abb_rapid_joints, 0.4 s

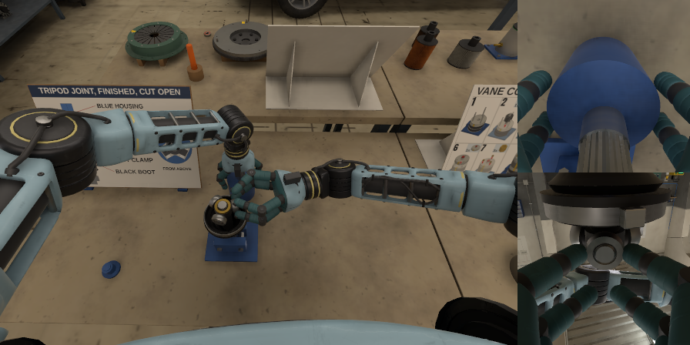R joints 57 51 -95 106 -3 44 -35, 348 16 230, -17 98 2, -98 -17 0, 25, tips 19 -20 131, 19 22 131, -19 13 129, -19 -13 129. L joints 82 9 -111 69 -90 66 -31, 498 16 68, 0 -1 -100, -5 -100 1, 77, tips 18 46 131, 19 -47 132, -19 -47 131, -19 47 131. Torso joints 753. Base. Head -4 56. Camera 125 -7 661, 55 -4 -83, -8 -100 0
T_ROB_R: MoveAbsJ [57.1,51.1,-94.9,106.1,-2.9,43.9,-34.6], vmax, fine, tool0;
T_ROB_R: g_MoveTo 24.9;
T_ROB_R: Set_thumb [18.5,-19.5,131.2];
T_ROB_R: Set_index [18.6,21.5,131.1];
T_ROB_R: Set_middle [-18.6,13.0,129.4];
T_ROB_R: Set_ring [-18.6,-13.0,128.8];
T_ROB_L: MoveAbsJ [81.7,8.7,-111.1,69.2,-89.6,65.8,-31.1], vmax, fine, tool0;
T_ROB_L: g_MoveTo 76.7;
T_ROB_L: Set_thumb [18.4,45.8,131.2];
T_ROB_L: Set_index [18.6,-47.1,131.6];
T_ROB_L: Set_middle [-18.6,-46.5,131.2];
T_ROB_L: Set_ring [-18.6,46.7,131.1];
Set_torso [753.4];
Set_base [0.0,0.0,0.0];
Set_head [-4.5,56.1];

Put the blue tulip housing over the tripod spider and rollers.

T_ROB_R: g_MoveTo 39.6;
T_ROB_R: Set_thumb [18.5,-31.5,130.3];
T_ROB_R: Set_index [18.6,33.6,130.3];
T_ROB_R: Set_middle [-18.6,26.4,129.9];
T_ROB_R: Set_ring [-18.6,-25.9,129.3];
T_ROB_L: g_MoveTo 65.5;
T_ROB_L: Set_thumb [18.4,41.2,131.1];
T_ROB_L: Set_index [18.6,-41.5,131.5];
T_ROB_L: Set_middle [-18.6,-39.8,131.2];
T_ROB_L: Set_ring [-18.6,38.8,131.1];
Set_base [0.1,0.0,0.0];
